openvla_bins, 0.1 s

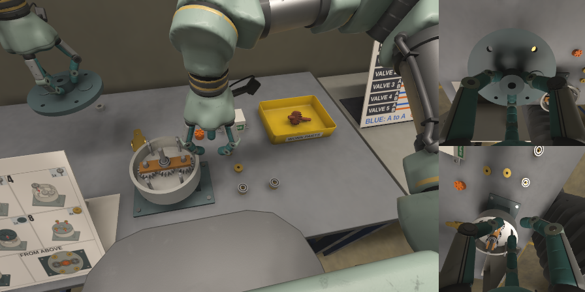R -17 -4 451, -1 60 80, 0 80 -60, 33, tips 0 -25 146, 22 13 146, -21 12 146. L -372 -148 505, 0 61 79, 76 -52 40, 33, tips 0 25 145, 22 -12 146, -20 -12 146. Camera 570, 0 -61 -79

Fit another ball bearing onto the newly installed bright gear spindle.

140 139 140 128 137 138 60 128 128 128 128 128 128 128 128 128 128 128 128 128 128 128 33 128 128 128 128 128 128 128 128 128
